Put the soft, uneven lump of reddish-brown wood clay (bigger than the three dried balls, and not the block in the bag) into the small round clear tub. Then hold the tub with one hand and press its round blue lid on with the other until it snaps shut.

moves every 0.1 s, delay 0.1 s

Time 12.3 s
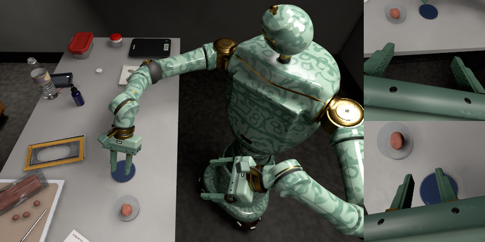C551 R453681342488584447403500522037e470657437 L518664324419554524528499596096e625668298

R494500520499496500500 L456518483500493506500
R497500510 L456519483500493506500
L456521485500492506500
L456523489500492506500
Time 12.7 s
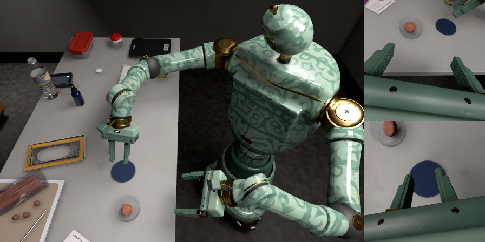C551 R451682350490583445402500518037e468659448 L499672317414548516518500598096e613674302

L458525492500493506500
L463525495501493505500
R501499501 L470522497501494505500
R501499501 L478516499500495504500
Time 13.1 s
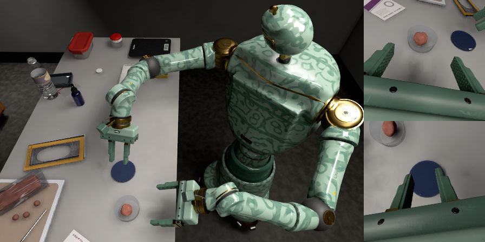C551 R450682350490583445402500518037e468659448 L481683314409541507508500600096e601682309

L486511500
L493506500500498501500
L498501500500499501500
hold
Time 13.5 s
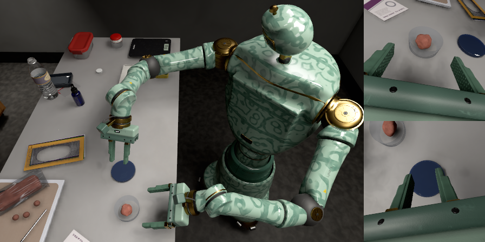C551 R451682350490583445402500518037e468659448 L476688313408538504504500600096e596685313

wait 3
L501499500
hold
hold
R501503500500500500540 L498501501
R501507499499500500540 L494504502
R501511499499500500540 L490508502
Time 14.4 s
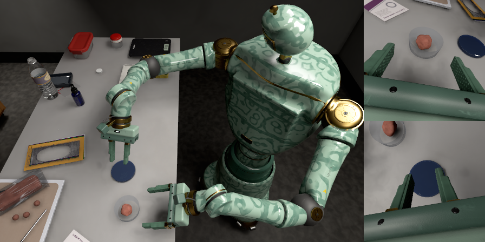C551 R451682350490583445402500518039e468659448 L476688313408538504504500600096e596685313

R501514499500500500534 L487511502
R501517498 L485513502
R501519498 L482513503
R501519499499499501500 L482511503
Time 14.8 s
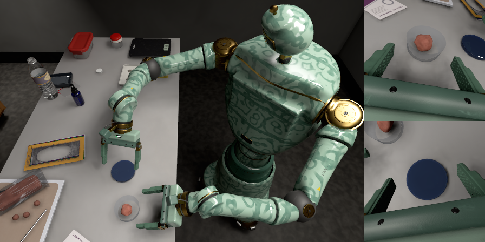C551 R451688349490583445402500518104e469663448 L470692314408538504504500600096e591686316

R501516500 L485509502
R500512500500500500500 L489506501
R500508500 L492504500
R501504500 L496502501501500500500
